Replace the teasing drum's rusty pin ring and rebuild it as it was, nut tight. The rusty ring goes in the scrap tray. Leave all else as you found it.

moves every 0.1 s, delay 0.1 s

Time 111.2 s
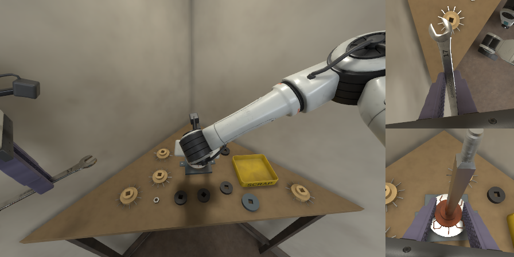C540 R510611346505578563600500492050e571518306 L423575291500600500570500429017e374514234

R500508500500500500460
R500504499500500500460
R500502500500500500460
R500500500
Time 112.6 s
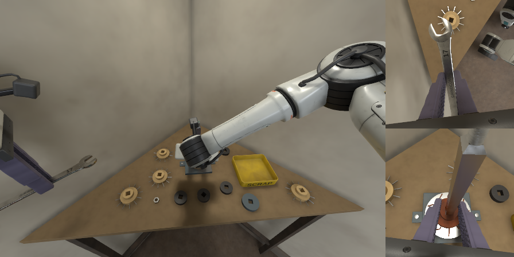C540 R510615347506578563600500491032e570522307 L423575291500600500570500429017e374514234

R499476499
R499465500e509477493
R499458500e510475491
R499455500e511474489
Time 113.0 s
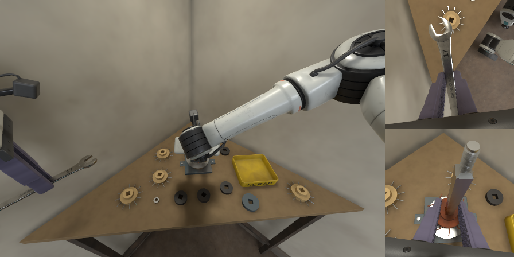C540 R510608347506578563600499491032e572516305 L423575291500600500570500429017e374514234

R499456500e511475488
R499455500e512477488
R499455500e512479488
R499455500e509480488
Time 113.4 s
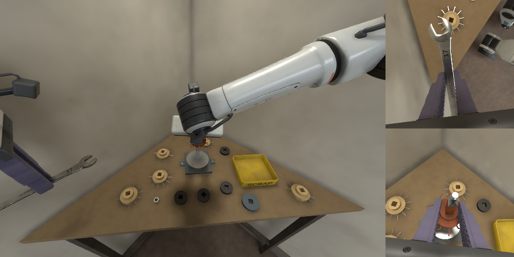C540 R510587347506578563600500491032e576506300 L423575291500600500570500429017e374514234

R500455500e509482488
R501455499e510483487
R507458498500501501500e512485487
R530473495500506500500e524490486
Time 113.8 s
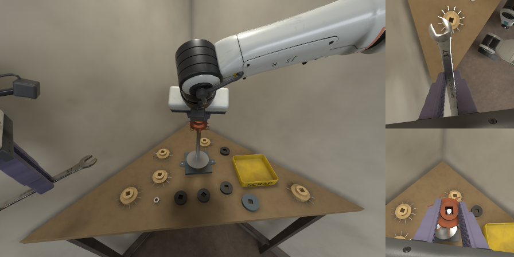C540 R511567347505578563600500492032e580498295 L423575291500600500570500429017e374514234

R552492491500510500500e535496485
R560513489500513500500
R557529490500514499500
R549543491500514499500
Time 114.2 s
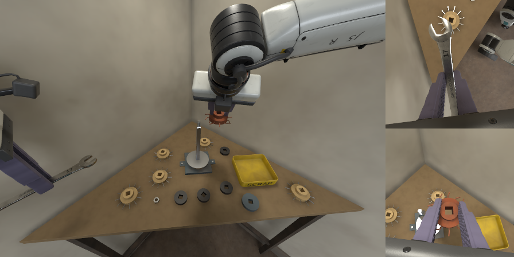C540 R529563343512578562598501479032e593496289 L423575291500600500570500429017e374514234

R543550492500513500500
R541553492500513500500e513521506
R540553492499513499500e510522507
R538551492499512499500e513529507
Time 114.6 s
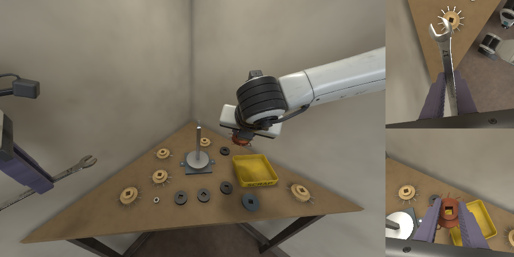C540 R549584339525577558591501460032e602505290 L423575291500600500570500429017e374514234

R536547492500511500500e517537505
R528536494500509500500e516535503
R518523496500506500500e512527501
R508511498500503500500
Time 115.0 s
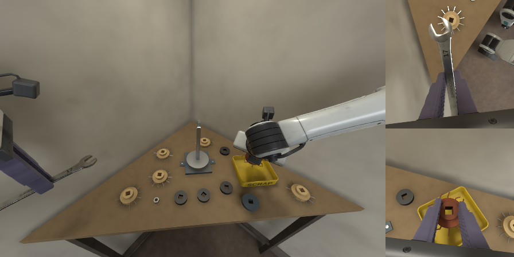C540 R564604336534578553584500445032e609519292 L423575291500600500570500429017e374514234

hold
R500500500
hold
R500501500
R500507500
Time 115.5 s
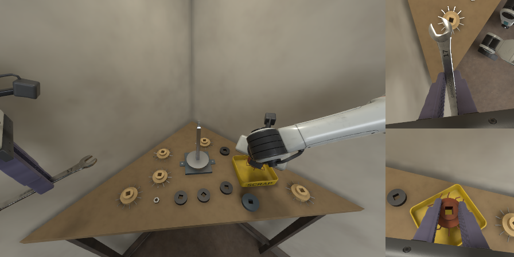C540 R567607335536578552582500443032e610523292 L423575291500600500570500429017e374514234

R500514500
R500521500
R500525500e497519506
R500523500e500522504
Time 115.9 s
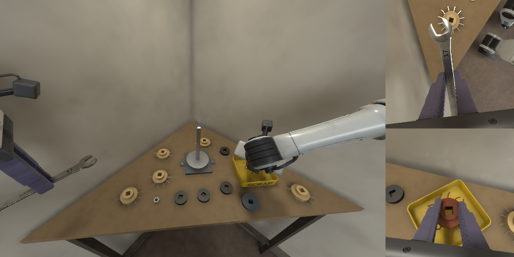C540 R567614335536578552582500443032e609526294 L423575291500600500570500429017e374514234

R500519500e501518502
R500512500e501510501
R500506500500500500518e500503501
hold
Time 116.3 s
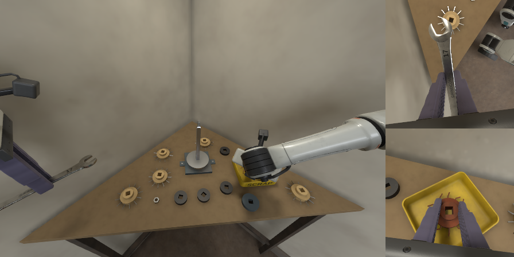C540 R567621336536578552582500443032e609534295 L423575291500600500570500429017e374514234

R500501499
hold
hold
hold
R500490500
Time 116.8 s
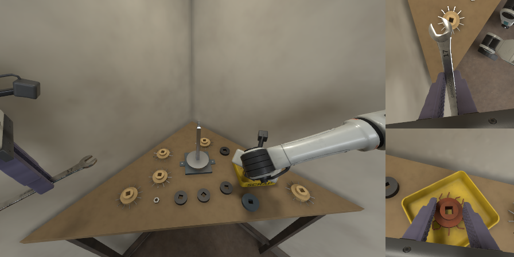C540 R567621335536578552582500443050e609534295 L423575291500600500570500429017e374514234

R497479499500499500514
R485473494500496500500
R470474489500493500500e484485508
R455484483500489500500e470489516
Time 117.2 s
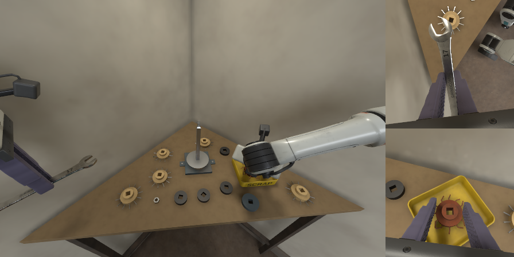C540 R564614334534578553584500445060e609530295 L423575291500600500570500429017e374514234

R444496479500487500500e458497522
R440501477500486500500e450503523
R439501478500485500500e448504520
R438502481500485500500e445504515
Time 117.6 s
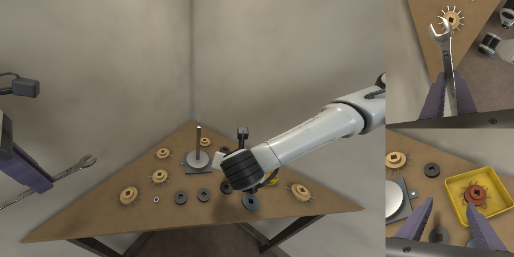C540 R541609326524578558592500462064e592528303 L423575291500600500570500429017e375513234

R437502485500485500500e446504510
R435502490500485501500e452504506
R435501496500485501500e455503502
R436502505499484500500e462503499
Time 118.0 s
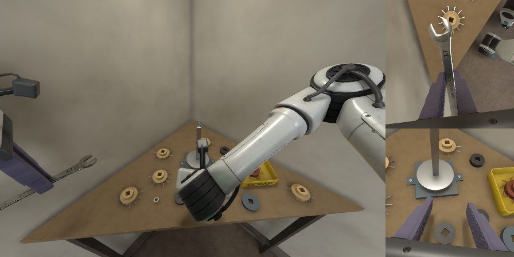C540 R513610319511577563599500483064e568530309 L423575291500600500570500429017e375514234

R436502513499484501500e471501498
R440501519500485501500
R447500522501486501500
R459500519500489501500
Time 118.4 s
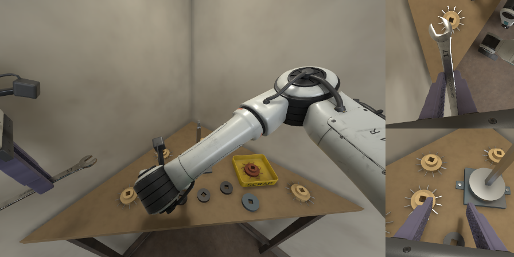C540 R485611324497578563600499506064e552531308 L423575291500600500570500429017e375514234

R473500513500493501500
R488500507500496501500
R497500503
hold
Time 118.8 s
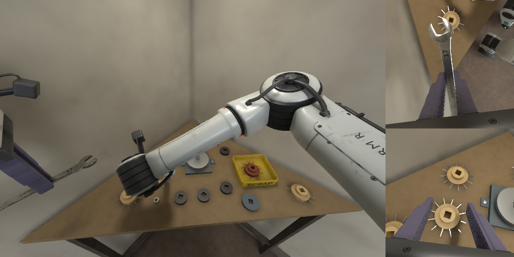C540 R472612329489578562598500518064e547532307 L423575291500600500570500429017e375514234

hold
hold
hold
R501508500500500500486
R501517499
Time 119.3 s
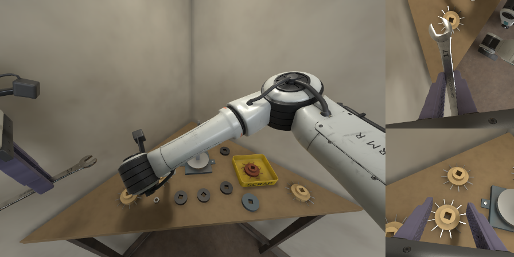C540 R472612330489578562598500518064e548532307 L423575291500600500570500429017e374514234

R500522499
R500522500
R500516500
R500508500500500500460
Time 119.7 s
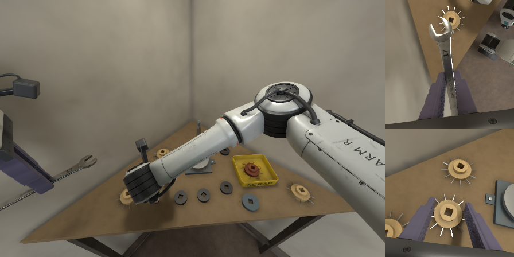C540 R473620329489578562598500518050e546538307 L423575291500600500570500429017e374514234

R500503500500500500460e497497499
R500501500500500500467e497496499
hold
hold
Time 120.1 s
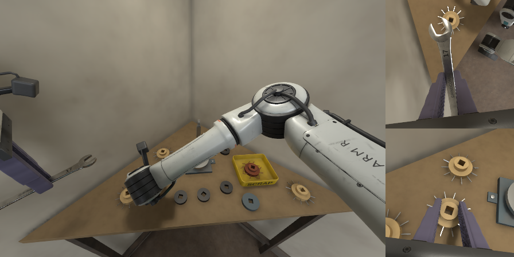C539 R473621330489578562598500518032e545537307 L423575291500600500570500429017e375513234

hold
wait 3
R500490500
R500477500
R501462500
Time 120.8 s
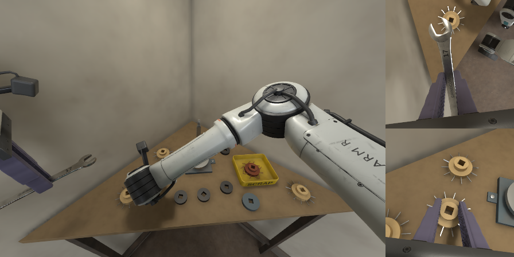C540 R473620329489578562598500518032e546536307 L423574291500600500570500429017e375513234

R501451500
R502445501
R505444503
R512443506500499500500e522467496
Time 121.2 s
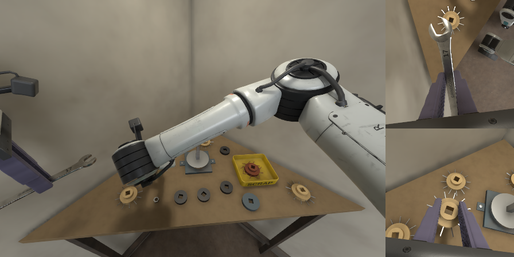C540 R473600330489578562598500518032e550525307 L423574291500600500570500429017e375513234

R519443509500498500500e530467495
R525444512500497500500
R530447514500497500500
R536456518500497500500
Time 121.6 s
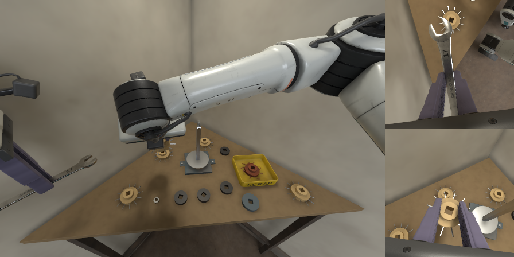C540 R481575333486578561598500521032e563513304 L423575291500600500570500429017e374514234

R541467520501496499500
R543484521501497499500
R542497520500498500500
R535504517500498500500
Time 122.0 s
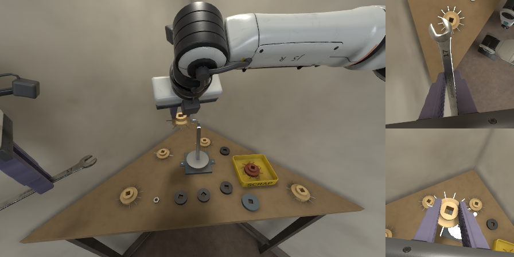C540 R496561340483577561597500526032e584510300 L423575291500600500570500429017e374514234

R525504512e526506492
R513503506
hold
hold
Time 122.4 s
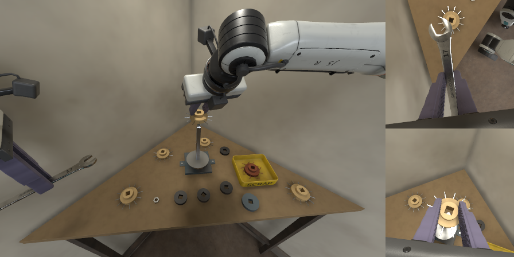C540 R509562346482577561596500528032e596513297 L423575291500600500570500429017e374514234

hold
R500507500500499500500
R500515500
R500520500
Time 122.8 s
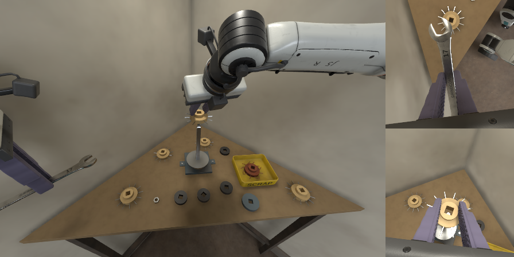C540 R510563347482577561596500529032e596514298 L423575291500600500570500429017e374514234

R500522500
R500526500
R500531500
R500538500e499515505
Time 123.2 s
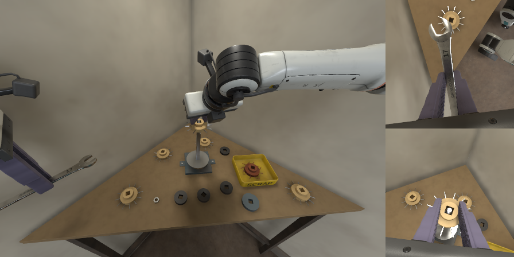C540 R510573347482577561596500529032e597519299 L423575291500600500570500429017e374514234

R500542500e498516505
R500544499
R500545499
R500545500
